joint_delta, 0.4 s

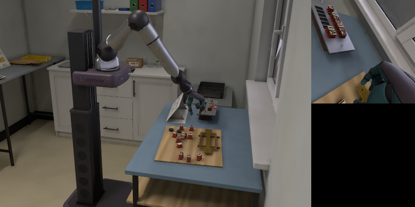R joints 37 58 33 102 -36 -1 -23, 577 -25 115, 4 -8 -100, 84 55 -1, 21, tips 15 22 124, 15 72 126, 6 44 74, -10 40 66, -21 39 59. Torso joints 846. Base. Camera 750 -1660 750, -22 91 -34, 97 24 1

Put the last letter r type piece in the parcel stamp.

R811710786365416825094501t500500500i500499500m500500500r500500500l500500500 T499 B500500500
